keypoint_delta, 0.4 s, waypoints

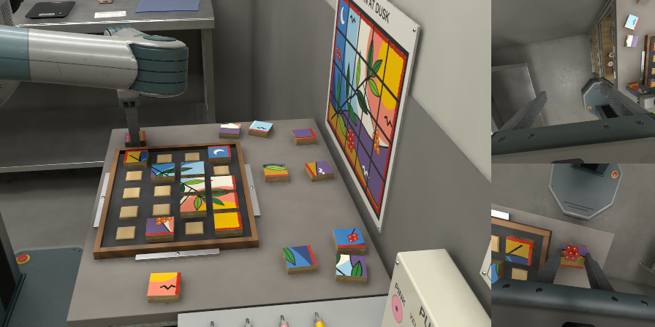R -293 657 1153, 0 100 -1, -19 1 98, 53. L -191 362 1500, 0 100 0, 10 0 -99, 128. Base. Camera 673, 0 54 84, 100 0 0

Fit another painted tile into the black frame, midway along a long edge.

R502465483512500510489500491 L500500500 B500500500
